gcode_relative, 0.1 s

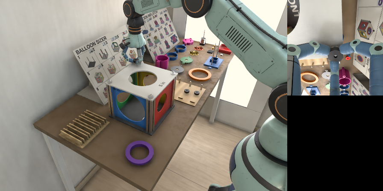R 605 -210 197, 0 0 -100, 81 -59 0, 21, tips 0 -19 132, 18 7 132, -16 8 131. Base. Camera 101 562 690, 41 -68 -60, -86 -51 0

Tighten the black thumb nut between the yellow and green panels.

G91 G1 X-0.3 Y0.2 Z-0.9 A0.2 B0.1 C-2.0 S6.2
